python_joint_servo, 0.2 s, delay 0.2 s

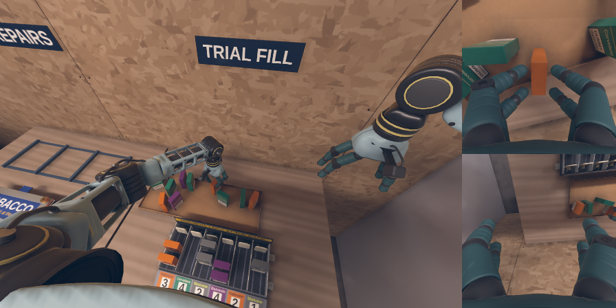R joints 100 50 -85 109 100 -99 -30, 441 -181 443, 0 0 -100, 0 100 0, 112, tips 19 -66 131, 19 66 131, -19 66 131, -19 -66 131. L joints 47 29 -64 63 -124 75 103, 527 223 99, 0 1 -100, 29 96 0, 30, tips 19 23 131, 19 -23 131, -19 -23 131, -19 23 131. Torso joints 938. Base. Head 17 49. Camera 130 23 785, 63 20 -75, 30 -95 0
right.servo_j([1.738, 0.870, -1.490, 1.906, 1.742, -1.731, -0.517])
right.gripper.move(0.112)
right.move_thumb(0.019, -0.066, 0.131)
right.move_index(0.019, 0.066, 0.131)
right.move_middle(-0.019, 0.066, 0.131)
right.move_ring(-0.019, -0.066, 0.131)
left.servo_j([0.821, 0.507, -1.125, 1.102, -2.166, 1.318, 1.803])
left.gripper.move(0.030)
left.move_thumb(0.019, 0.023, 0.131)
left.move_index(0.019, -0.023, 0.131)
left.move_middle(-0.019, -0.023, 0.131)
left.move_ring(-0.019, 0.023, 0.131)
torso.move(0.938)
base.move(0.000, 0.000, 0.000)
head.move(0.301, 0.849)

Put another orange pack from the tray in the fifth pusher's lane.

left.servo_j([0.815, 0.492, -1.130, 1.071, -2.171, 1.296, 1.792])
left.gripper.move(0.020)
left.move_thumb(0.019, 0.019, 0.131)
left.move_index(0.019, -0.017, 0.131)
left.move_middle(-0.019, -0.017, 0.130)
left.move_ring(-0.019, 0.016, 0.130)
